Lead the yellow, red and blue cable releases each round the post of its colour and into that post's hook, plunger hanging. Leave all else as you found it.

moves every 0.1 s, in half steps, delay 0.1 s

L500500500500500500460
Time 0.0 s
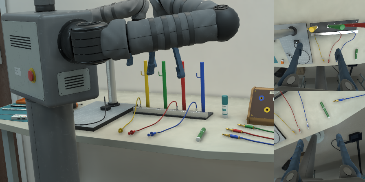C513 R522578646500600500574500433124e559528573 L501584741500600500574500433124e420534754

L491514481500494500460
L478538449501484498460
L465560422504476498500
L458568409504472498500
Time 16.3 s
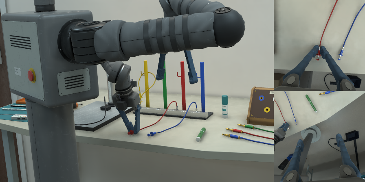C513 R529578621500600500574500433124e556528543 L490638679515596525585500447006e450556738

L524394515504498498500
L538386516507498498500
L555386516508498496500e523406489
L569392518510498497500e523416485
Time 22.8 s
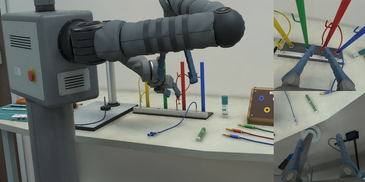C513 R529578621500600500574500433124e556528543 L535615732540556573588500452030e452548738

hold
hold
hold
hold
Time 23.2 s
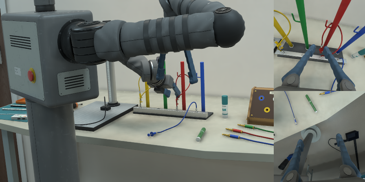C513 R529578621500600500574500433124e556528543 L535615732540556573588500452030e452548738

hold
hold
hold
R510500470 L486484472490500507490
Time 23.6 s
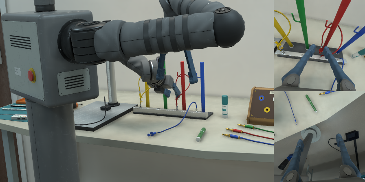C513 R529578621500600500574500433124e556528543 L535615732540556573588500452030e452548738

R518500439 L469468445478500513500
R525500416 L456458415467500518500
R525500416 L449466400466500519500
R517500443 L451486392465504521500
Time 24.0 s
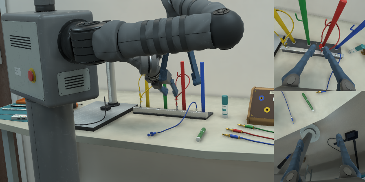C513 R531578613500600500574500433124e552528533 L531611725537565566587500451023e451544739

R508500469 L454506384467508521500
L458526382470514520500
L462542383473516517500
L463552385474518518500
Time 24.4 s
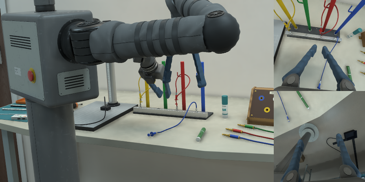C513 R534578606500600500574500433124e548529525 L523611706531580551585500448020e453541738

L465560389475518517500
L465562389477518518500
L465562392477516518500
L466562395477514518500
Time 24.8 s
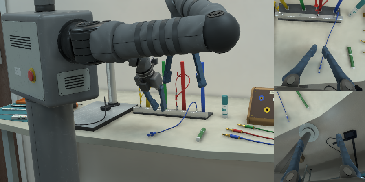C513 R534578606500600500574500433124e548529525 L517620687528589536579500439020e456547734

L467556403479514519500
L476540432485510514500
L487520463
hold
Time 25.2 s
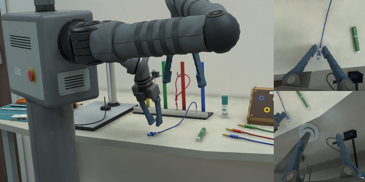C513 R534578606500600500574500433124e548529525 L511630671520595523574501433020e460554729

L498502499497500500500
L500500500
hold
L500510500
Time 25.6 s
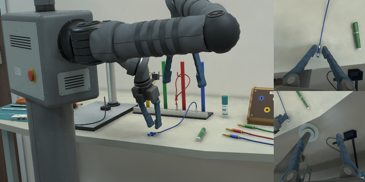C513 R534578606500600500574500433124e548529525 L511631670520596522574500432020e460555729

L500530500
L499544502
L500544500
L500532500
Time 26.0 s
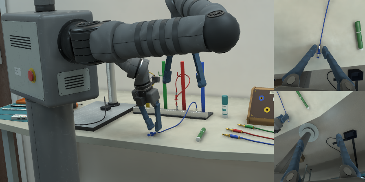C513 R534578606500600500574500433124e548529525 L511634670519596521574500432020e460557729

hold
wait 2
L499504502500500500490
L499504502500500500490
L499504502500500500490
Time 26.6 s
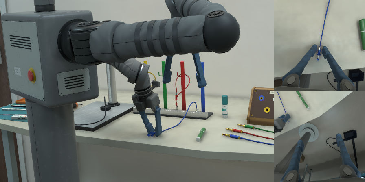C513 R534578606500600500574500433124e548529525 L511638670520596521574500433020e459560728

hold
L500504500500500500492
L502502501500500500495
hold
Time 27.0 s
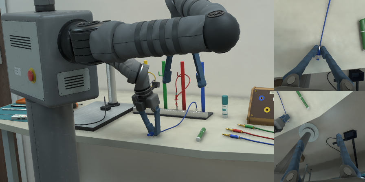C513 R534578606500600500574500433124e548529525 L510638670519596521574500433007e459560728

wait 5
L502496501501500498500
L504468505
L508434509502500497500
L519402511504500498500e513432510
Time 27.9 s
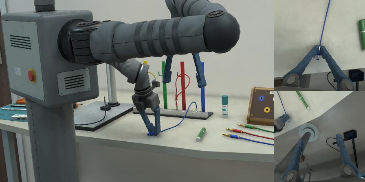C513 R534578606500600500574500433124e548529525 L511637670520596521574500432007e459559728

L529388511505498496500
L545384513506494495500
L558388513506490495500
L573394516509486494500
